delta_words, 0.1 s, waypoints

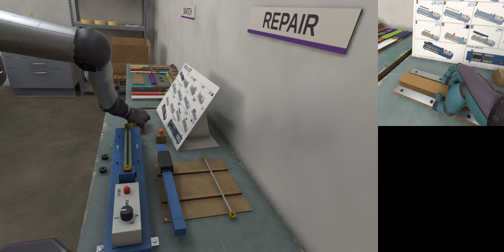R -204 501 982, -12 82 56, 97 -3 25, 15, tips 17 26 107, 17 66 108, 7 45 63, -10 43 56, -22 42 51. Base. Camera 511, 4 45 89, 100 -8 0

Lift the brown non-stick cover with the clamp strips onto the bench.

R down 1 away 1 tipaway 0 close 1t500499500i500501500m500500500r500500500l500500500 B500501500
